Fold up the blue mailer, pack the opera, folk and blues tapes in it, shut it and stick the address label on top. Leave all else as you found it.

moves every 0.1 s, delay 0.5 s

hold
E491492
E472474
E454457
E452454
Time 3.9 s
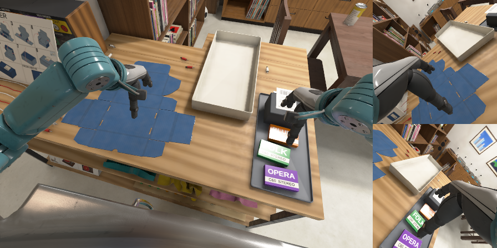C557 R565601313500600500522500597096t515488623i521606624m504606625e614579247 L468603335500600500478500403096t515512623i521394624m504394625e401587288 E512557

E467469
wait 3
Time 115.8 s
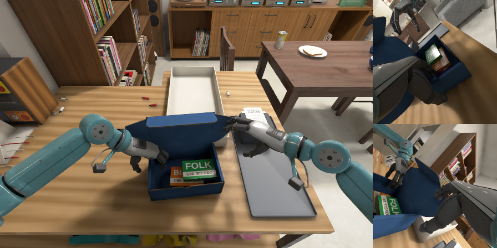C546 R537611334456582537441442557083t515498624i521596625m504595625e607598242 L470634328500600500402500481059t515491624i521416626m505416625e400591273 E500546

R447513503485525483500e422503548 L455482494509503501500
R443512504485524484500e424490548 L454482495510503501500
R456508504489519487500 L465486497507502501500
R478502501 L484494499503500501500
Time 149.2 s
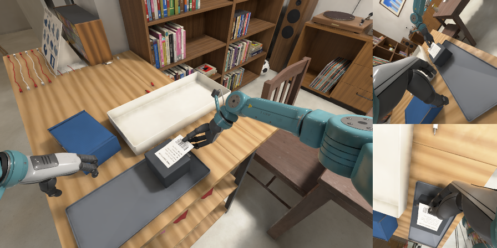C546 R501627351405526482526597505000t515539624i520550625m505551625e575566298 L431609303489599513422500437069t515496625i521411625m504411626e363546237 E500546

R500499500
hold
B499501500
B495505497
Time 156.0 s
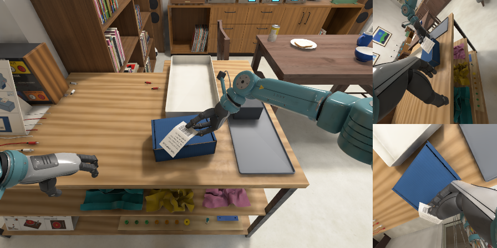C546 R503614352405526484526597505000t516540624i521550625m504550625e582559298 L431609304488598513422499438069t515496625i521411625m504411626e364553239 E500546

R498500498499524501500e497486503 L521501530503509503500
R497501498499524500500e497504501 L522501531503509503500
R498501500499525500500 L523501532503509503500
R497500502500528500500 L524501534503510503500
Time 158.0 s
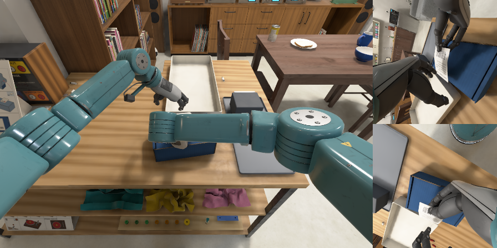C546 R501619358532526591492596475000t515540624i521550625m504551625e548567298 L486612381489590543402483510070t515496625i521410625m504411626e440563302 E500546

R501504499 L503518494
R502507498 L506530490
R503508498 L506530492501500500500
R503508498 L504523495
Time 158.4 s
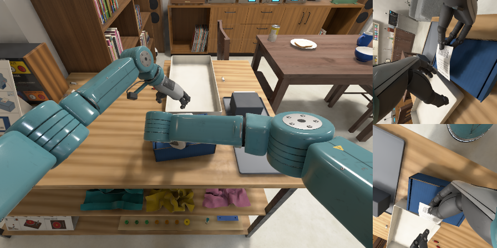C546 R501619358533526591491597475000t515540624i521550625m504551625e548567298 L486612382489589543402483510070t515496625i521410625m504411626e440564302 E500546

L502518497
R501501500 L501514498
L501508499
hold
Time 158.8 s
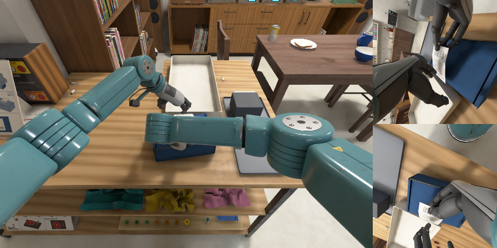C546 R502621358533526591491597475000t515540624i521550625m504551625e549568298 L488620379489589543402483510070t515496625i521410625m504411626e440570299 E500546

hold
hold
Rt501509497i499495498m500496498
Rt500503499i500498499m500499499 Li502497501
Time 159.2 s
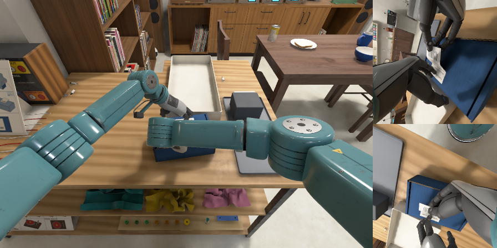C546 R502623358533526591491597475000t515540624i521550625m504552625e549569298 L489626378489589545402483510069t515496625i520412625m504411626e441572299 E500546

Rt500499500i500501500m500501500
Rt500499500i500502500m500501500 L498506501i502496501
Rt500498500i500502500m500502500
Rt500497500i500503500m500502500 Li502496500
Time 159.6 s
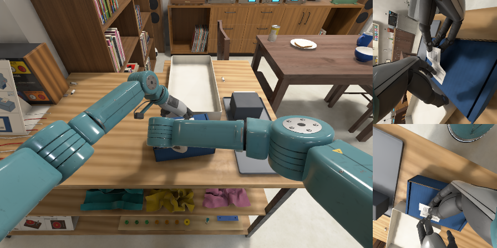C546 R502623358533526591491597475000t515540624i521550625m504552625e549569298 L489626378490589544402484510069t515496625i520413625m504411626e441572299 E500546

Rt500494500i500509501m500508500
Rt501494500i500513500m500510499
Ri500513500m501508499
Ri500509500m501503500
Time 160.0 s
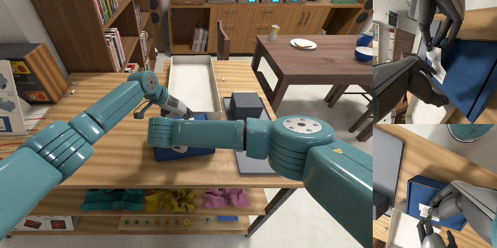C546 R502623358533526591491597475000t514538624i521551625m503554626e549569298 L489626378490589544402484510069t515496625i520412626m504411626e441572299 E500546

R500502500500500501500i500503500 Li503499500
R500502500i500498500 Li503499499
Ri500496500 Li503500499
hold
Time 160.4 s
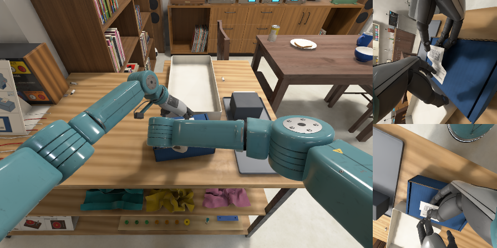C546 R502622358533526591491597476015t515532624i521563625m504562625e549569298 L489626378490589544402485510070t515496625i521410626m504411626e441572299 E500546

R500502500500500499500
hold
Li503501501
R500502497
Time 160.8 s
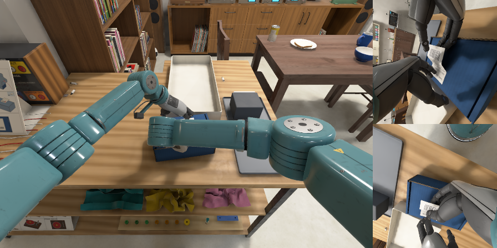C546 R502622358533526591490597476017t515531624i521565625m504562625e549569298 L489626378490589544402485510070t515496625i521409625m504411626e441572299 E500546

R497502486 Li503502501
R495503476500498500500
R497505471500491500500 L497506499
R505507475500483500500m500505501
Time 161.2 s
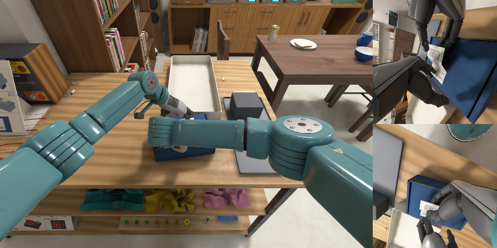C546 R502622358533526591491597476016t515531624i521562625m504562625e549569298 L489626378490589545402484510070t515496625i521409625m504411626e441572299 E500546

R513506485500477500500m500501500 Li501501501
R516506491500473500500m500499500
R516507494500472500500
R516509495500472500500 Li501500500
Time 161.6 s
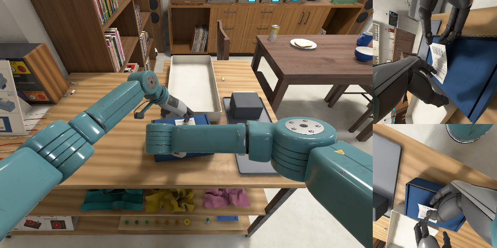C546 R501623351531526592491597476016t515531624i521562625m504561625e550569298 L490626378490589544402485510070t515496625i522411625m504411626e441572299 E500546

R513514498500472500500e540490493
R509519501499472499500
R504524505499477499500
R500524508500483500500
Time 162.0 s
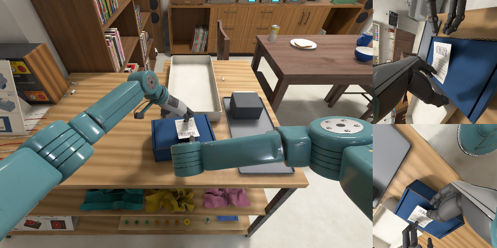C546 R506626344492525596501597475016t515531624i521562625m504563625e572569297 L490626378490589544402485510069t515496625i521411626m504411626e440572299 E500546

R499515506500491500500 Li502500500
hold
Rt500503500
R499502502t500504500 Li502499500
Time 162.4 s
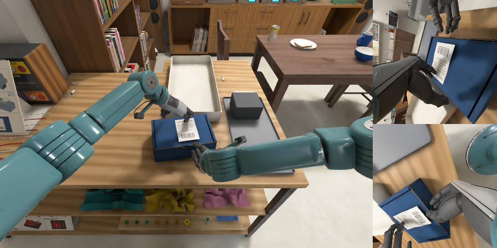C546 R508632343459526587511597477016t515531624i521562625m504562625e584566295 L489626378490589544402485510069t515496625i521411626m504411626e440572299 E500546

Rt500505500 L498506498
R499502502t500506499 L499505491
Rt500507499 L500504484i503499500
Rt500507498 L501504481
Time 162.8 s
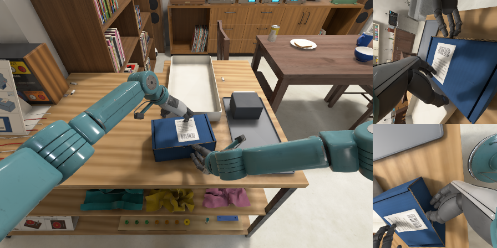C546 R508637345448525582513597479020t515528625i521562625m504562625e586567294 L489627378490589545402484510069t515496625i521411625m504411626e441572299 E500546

Rt500508498 L502504480i503498500
Rt500509498 L503504480
L503504480i502497500
Rt501510498 L502503480
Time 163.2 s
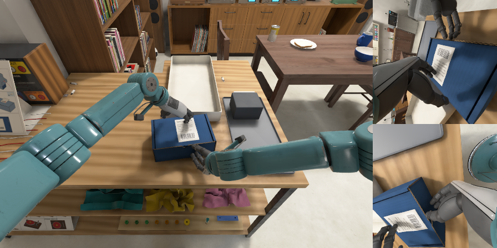C546 R508637345448525582513597479020t515528625i521562625m504562625e587567294 L490627375490589545402484509069t515496625i521412625m504411626e436576297 E500546

Rt501510497 L502503480
L502503480i501498500
Rt501511497 L502503482
L501503490
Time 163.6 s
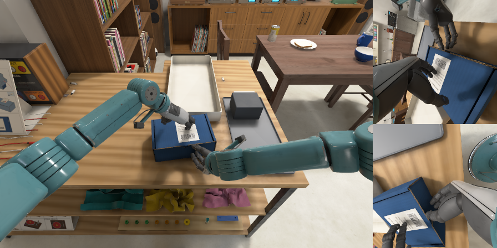C546 R508637345448525582513597479019t515528625i521562625m504562625e587567294 L491627366489589545402484509069t515496625i522412625m504411626e430581294 E500546

L500503497i500499501
Rt501512497
Li500498500
R503501499t501508497i500504500m500504500 L498499500
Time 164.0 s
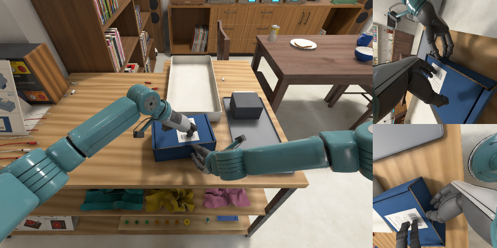C546 R508637345448525582513597479018t515529625i521562625m504562625e587567294 L492627358489589545402483509070t515496625i522410625m504411626e425585291 E500546

R515494493t500501498i500509501m500510500e514491497 L495485500
R529486490t501493499i500514501m500515500e528484492 L489471499i500500499
R538479500t500483501i500513500m500513500e534478489 L475471497
R543480512t500484502e532475488 L462480495i499502500
R544480518e531473486 L455488495
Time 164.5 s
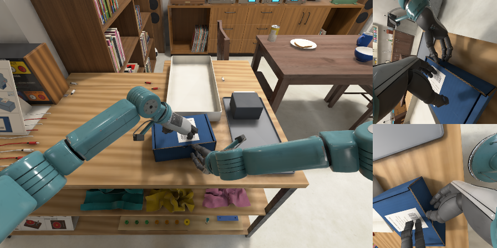C546 R508637345448525582513597479018t515530625i521563625m504562625e587567294 L492627357489589544402483510070t515496625i521411626m504411626e425585291 E500546

R545480519e528473485 L453491495
R545480518t500498500e524473485 L453492495
R541482517e519475486 L453492495
R524489511e510485492 L453492495
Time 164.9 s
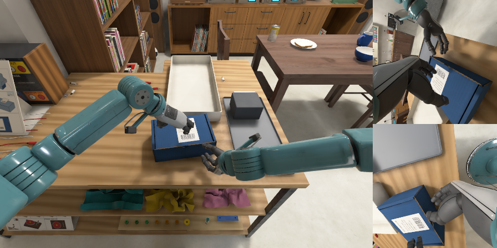C546 R521630343449526582513597478040t515522624i521577626m504577625e600558289 L484617356489589544402483510070t515496625i521410625m504411626e415581290 E500546

R508497503500500500500e504495497 L457493496
L474496498
hold
hold
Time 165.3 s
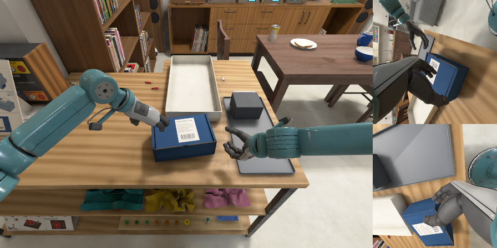C546 R541621351449526582513597478049t515515625i521579625m504579625e611546282 L464612354489589544402483510070t515496625i521411625m504411626e401579284 E500546

L501500500
hold
hold
R500501501
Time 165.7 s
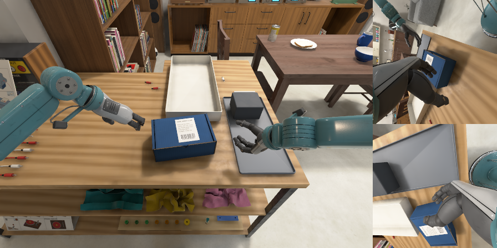C546 R545619352449526582513597478049t515515624i521579625m504579625e612545281 L450610352489589544402483510069t515496625i521411625m504411626e394577280 E500546

hold
R500501500
hold
hold
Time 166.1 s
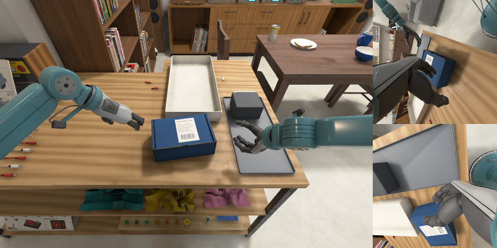C546 R545620352449526582513597478049t515515624i521579625m504579625e612545281 L450610352489589544402483510069t515496625i521411625m504411626e394577280 E500546

hold
hold
hold
hold
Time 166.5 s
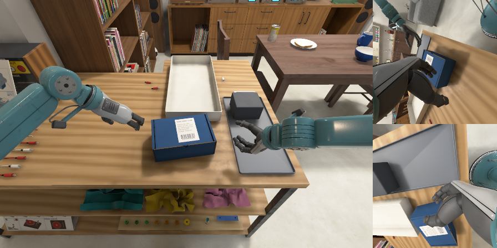C546 R545620352449526582513597478049t515515624i521579625m504579625e611545281 L450610352489589544402483510069t515496625i521411625m504411626e394577280 E500546

hold
hold
hold
hold
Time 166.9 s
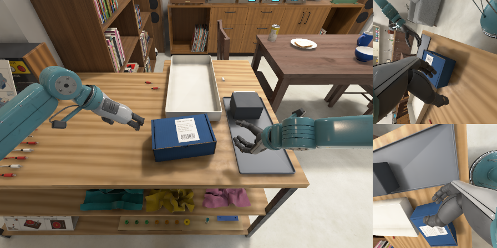C546 R545620352449526582513597478049t515515624i521579625m504579625e611545281 L450610352489589544402483510069t515496625i521411625m504411626e394577280 E500546

hold
hold
hold
hold
